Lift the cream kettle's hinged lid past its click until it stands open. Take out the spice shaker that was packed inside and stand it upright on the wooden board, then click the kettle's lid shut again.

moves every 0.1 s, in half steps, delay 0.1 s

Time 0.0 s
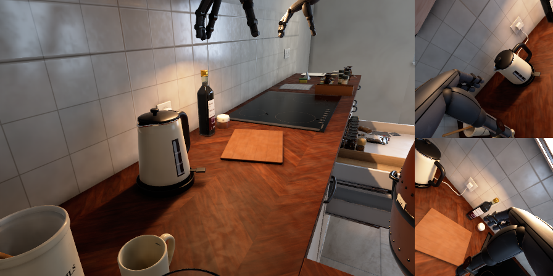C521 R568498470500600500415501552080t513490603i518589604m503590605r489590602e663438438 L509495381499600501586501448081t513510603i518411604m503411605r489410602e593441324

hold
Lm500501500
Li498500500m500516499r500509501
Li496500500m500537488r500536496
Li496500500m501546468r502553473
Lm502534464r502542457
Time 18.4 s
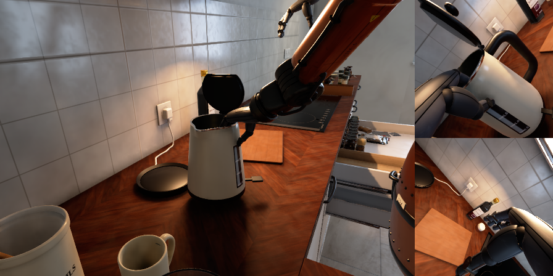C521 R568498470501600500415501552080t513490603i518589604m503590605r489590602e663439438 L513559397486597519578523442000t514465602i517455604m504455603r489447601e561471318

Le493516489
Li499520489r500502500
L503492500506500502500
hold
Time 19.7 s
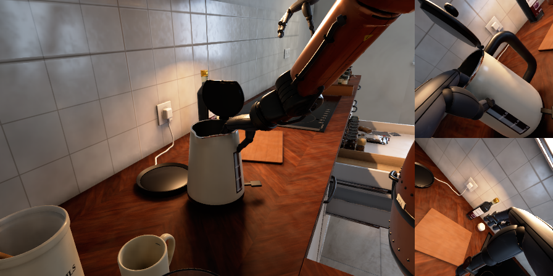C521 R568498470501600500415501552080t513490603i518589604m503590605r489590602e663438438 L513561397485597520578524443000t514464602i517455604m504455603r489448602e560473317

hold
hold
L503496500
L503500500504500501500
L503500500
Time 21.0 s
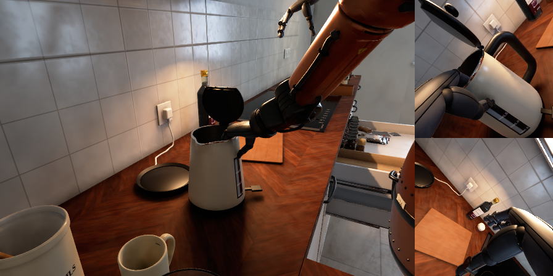C521 R568498470501600500415501552080t513490603i518589604m503590605r489590602e663438438 L513565397485597520578524443000t514465602i517455604m504456603r489448602e558477317

L501492498
hold
hold
hold
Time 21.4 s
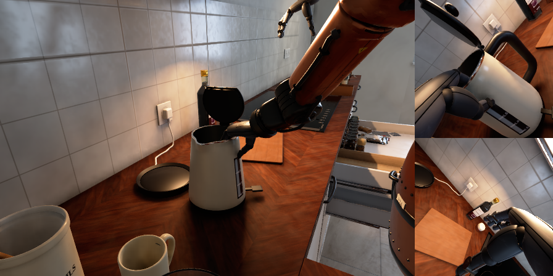C521 R568498470501600500415501552080t513490603i518589604m503590605r489590602e663438438 L513565397486597520579523443000t514465602i517455604m504455602r489448602e558476317

hold
hold
L502496501
L502504501501500498500t502475486i499516492m500502499
Lt500491496i500506498m500501500
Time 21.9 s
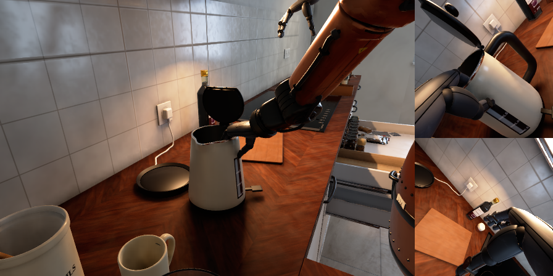C521 R568498470501600500415501552080t513490603i518589604m503590605r489590602e663438438 L513565397486597520579523443000t514464602i517455604m504455602r489448602e558476318

Lt500501500i500499500m500499500r500499500
L501504498503502503500t500503500i500497500m500497500r500496500
L501504498t500504500i500495500m500495500r500494500
Lt499509501i500492500m500493501r500493500
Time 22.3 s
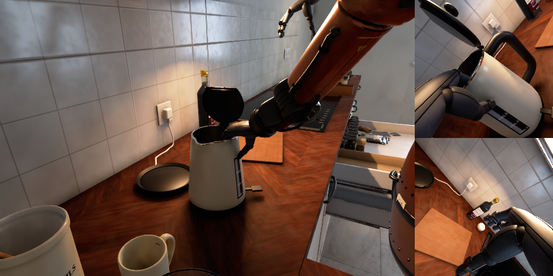C521 R568498470500600500415501552080t513490603i518589604m503590605r489590602e663438438 L513565397486597520578523442003t514468602i517452604m504453603r489445602e558476317

Lt499511502i500491501m500493502r500494500
Lt499507502i500491501m499495502
L500498500t499504501i500495501m499496501r500497500
L500488500i500501500r500499500
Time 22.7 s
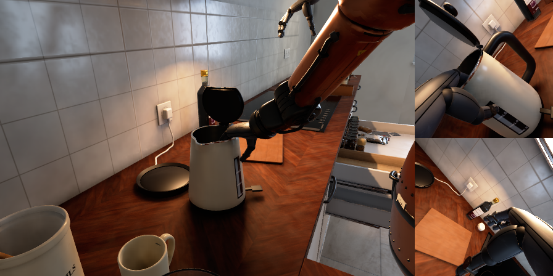C521 R568498470500600500415501552080t513490603i518589604m503590605r489590602e663438438 L513566397486597521578523442022t513478604i518441605m504445605r489438602e558477317

L497474500t500506500i500497500m500493500r500495500
L499452502t500515500i500488500m500484500r500488500
L499432502r500491500
L496426502498500499500i500492500
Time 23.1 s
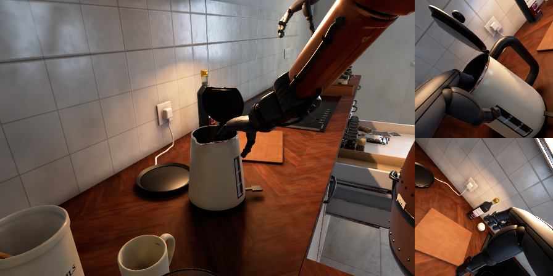C521 R568498470501600500415501552080t513490603i518589604m503590605r489590602e663438438 L513558397486597521578524442041t513487605i518434606m503433605r489430602e563468318

L493434505495500496500
L489462507491502495500e528458538
L488486508489504494500e515476541
L491504508489504491500
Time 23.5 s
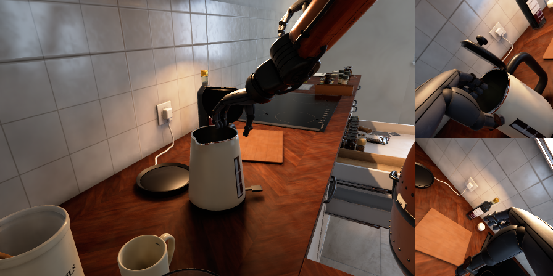C521 R569498470500600500415501552080t513490603i518589604m503590605r489590602e663438438 L511547398489598516578519441052t513493604i518429605m503428605r489428602e569459326

L494512508488504490500
L488502508488502493500
L487502510489502494500
L489508507491502492500e534494616
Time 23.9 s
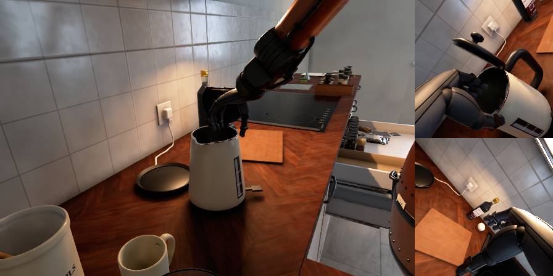C521 R568498470501600500415501552080t513490603i518589604m503590605r489590602e663438438 L509548400496600509577508437052t513493604i518429605m503428605r489428602e575454346

L486496504490502497500e544502619
L482480506490502500500e542506594
L484482507491502498500
L487494503488502495500
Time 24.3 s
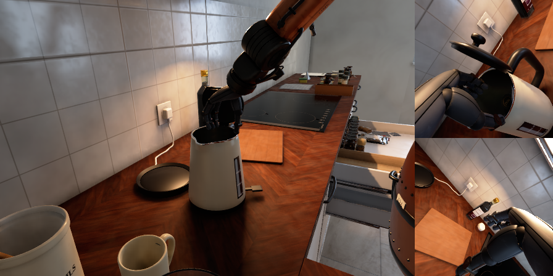C521 R568498470501600500415501552080t513490603i518589604m503590605r489590602e663439438 L506547402499600502576502435052t513493604i518429605m503428605r489428602e582455366

L485500506487502494500
L480502515486504491500
L483502514488504493500
L490502510493502496500
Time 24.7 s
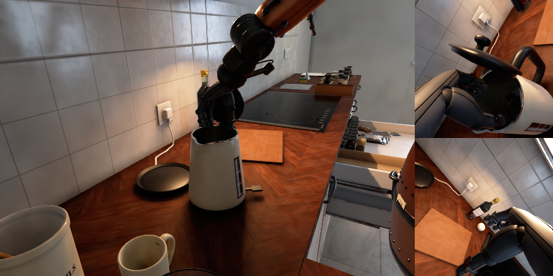C521 R568498470500600500415501552080t513490603i518589604m503590605r489590602e663439438 L503547404505600492574491433052t513493604i518429605m503428605r489428602e582462376

L495500503496500499500
hold
hold
hold
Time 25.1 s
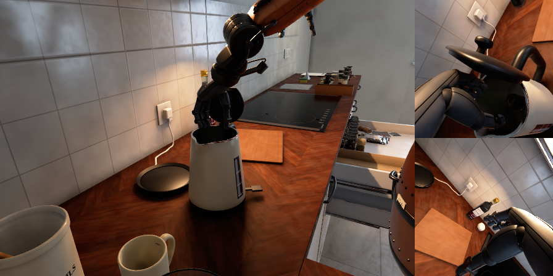C521 R568498470500600500415501552080t513490603i518589604m503590605r489590602e663439438 L502547405506599489574488433052t513493604i518429605m503428605r489428602e582463378

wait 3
L498500499
hold
hold
L500512500
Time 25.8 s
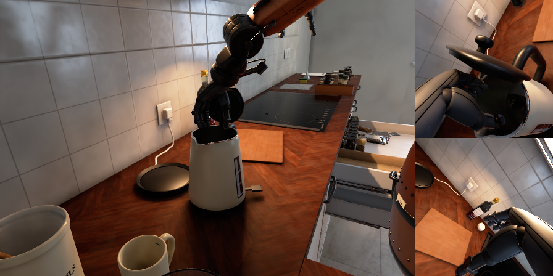C521 R568498470500600500415501552080t513490603i518589604m503590605r489590602e663439438 L501547405506599489574489433052t513493604i518429605m503428605r489428602e582463378

L500526500
L500546500
L499560502
L497562503
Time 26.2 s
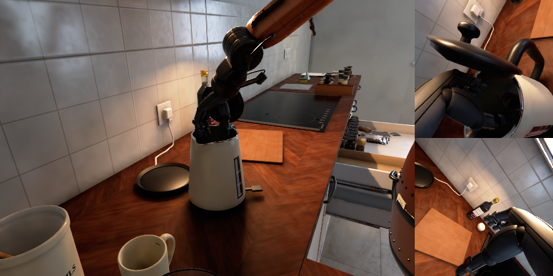C521 R568498470500600500415501552080t513490603i518589604m503590605r489590602e663439438 L501557405506599489574488434052t513493604i518429605m503428605r489428602e578467378

L496560502502502501500
L496552502
L496542502
L499536502
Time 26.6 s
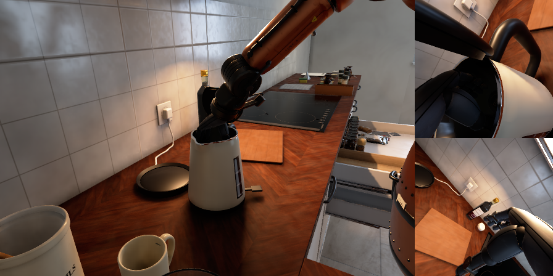C521 R568498470500600500415501552080t513490603i518589604m503590605r489590602e663439438 L500569406505599490573489433052t513493604i518429605m503428605r489428602e572473377

L500530500e491520505
L500520500e495514506
L500512500
hold
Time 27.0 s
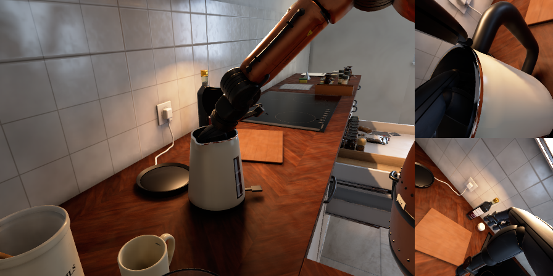C521 R568498470500600500415501552080t513490603i518589604m503590605r489590602e663439438 L500574406505599490573489433052t513493604i518429605m503428605r489428602e571476377

hold
hold
L500500500t500494500i500505500m500505500r500505500
hold
Li500505500m500505500r500505500
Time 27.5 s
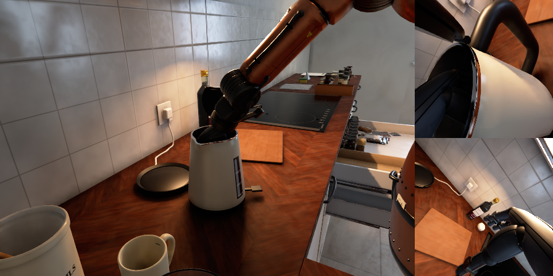C521 R568498470500600500415501552080t513490603i518589604m503590605r489590602e663439438 L500574406505599490573489433044t513489605i518432605m503432605r489431602e571476377

Lt500496500i500505500m500505500r500505500
Lt500496500i500505500m500504500r500505500
Lt500496500i500505500m500504500r500505500
Lt500501500i500501500m500504501r500505500
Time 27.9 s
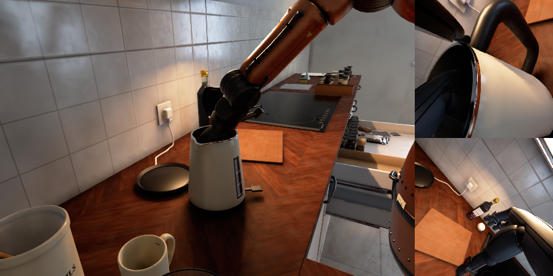C521 R568498470500600500415501552080t513490603i518589604m503590605r489590602e663439438 L500574406505599490573489433037t513486605i518437606m503437605r489437602e571476377

Lm500504501r500505500
Lt500497500i500503500m500500499r500504500
Lt501489499i500506499m500500499
Lt501488498i500506499
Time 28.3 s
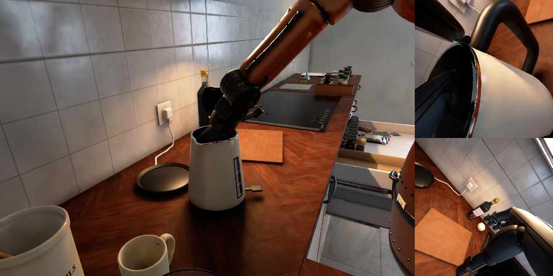C521 R568498470500600500415501552080t513490603i518589604m503590605r489590602e663439438 L500574406505599490573489433036t513486605i518438606m503438605r489442602e571476377

Lt501488498i500507499m500503500
Lt500488498i499508498m500504499
Lt500487498i499510498m500505499r500502500
hold
Li500510498
Lt501486497
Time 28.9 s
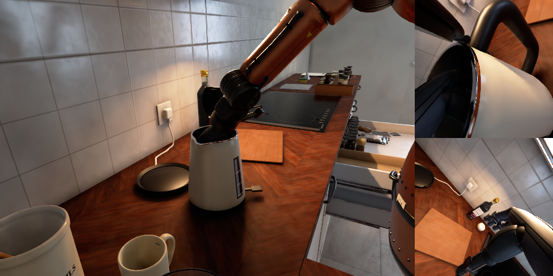C521 R568498470500600500415501552080t513490603i518589604m503590605r489590602e663439438 L500574406505599490573489433034t512484605i518438605m503438605r489444602e570476377

L501492498
L503478500t501485497i499510498m501505499
L504460498i499511498
L505446497
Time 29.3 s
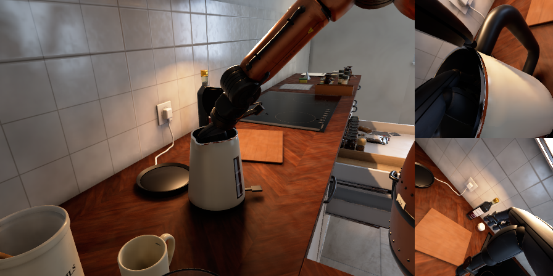C521 R568498470501600500415501552080t513490603i518589604m503590605r489590602e663439438 L500570406505599490573489433034t512484604i518438605m504438605r489445602e572473377

L504432498t502484497
L501420498t502483496i500512497m500506498
L501410498
L503402500e537466505
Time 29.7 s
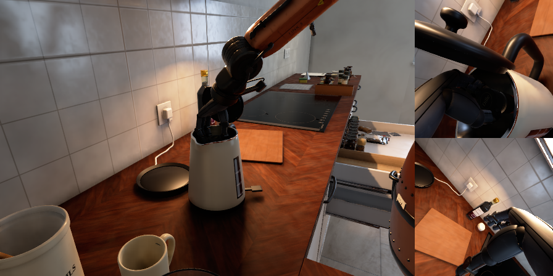C521 R568498470501600500415501552080t513490603i518589604m503590605r489590602e663439438 L501553405505599490573489433033t513484604i518438605m503438605r489445602e579465376

L503396500
L501394498
L512402495498498499500
L536418488
